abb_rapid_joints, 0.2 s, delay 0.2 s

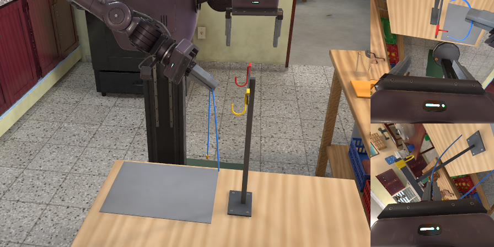R joints 119 12 -120 102 -5 -1 47, 492 214 348, 26 82 -50, -46 -35 -82, 3. L joints 1 141 19 119 -73 52 136, 377 311 423, 0 0 -100, 0 -100 0, 110. Torso joints 776. Camera 1416 241 782, -86 -9 -51, -10 100 -1
T_ROB_R: MoveAbsJ [118.7,11.7,-119.9,101.6,-5.2,-1.3,46.7], vmax, fine, tool0;
T_ROB_R: g_MoveTo 2.9;
T_ROB_L: MoveAbsJ [1.0,140.8,19.2,118.7,-73.4,51.9,135.6], vmax, fine, tool0;
T_ROB_L: g_MoveTo 110.0;
Set_torso [776.3];

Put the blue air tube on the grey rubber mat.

T_ROB_R: MoveAbsJ [116.0,11.2,-121.9,104.1,-2.9,-5.8,44.5], vmax, fine, tool0;
T_ROB_R: g_MoveTo 1.3;
T_ROB_L: MoveAbsJ [1.1,140.8,19.2,118.7,-73.4,52.0,135.5], vmax, fine, tool0;
